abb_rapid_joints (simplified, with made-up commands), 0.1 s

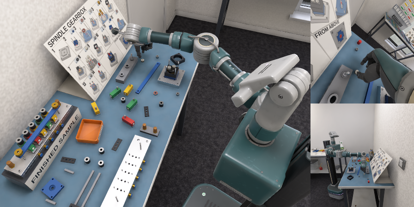R joints 94 26 -100 45 -118 90 -84, 725 -316 49, 0 1 -100, 23 -97 -1, 14, tips 14 26 124, 15 67 125, 6 44 74, -10 40 66, -21 39 59. Torso joints 601. Base. Camera 86 461 915, 35 -50 -79, -81 -58 0
MoveAbsJ [94.4,26.1,-100.2,44.6,-117.8,90.4,-84.4], v10, fine, tool0;
g_MoveTo 14.2;
Set_thumb [14.5,26.4,124.2];
Set_index [15.1,67.5,125.4];
Set_middle [6.3,43.8,73.9];
Set_ring [-9.7,39.9,65.8];
Set_little [-21.5,38.9,59.0];
Set_torso [600.5];
Set_base [0.0,0.0,0.0];

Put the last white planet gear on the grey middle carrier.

MoveAbsJ [93.8,27.4,-100.4,48.0,-118.1,90.8,-81.8], v150, fine, tool0;
g_MoveTo 14.1;
Set_thumb [14.6,26.4,124.2];
Set_index [14.8,67.3,124.7];
Set_middle [6.1,43.9,73.3];
Set_ring [-9.8,40.2,65.5];
Set_little [-21.3,38.9,59.1];
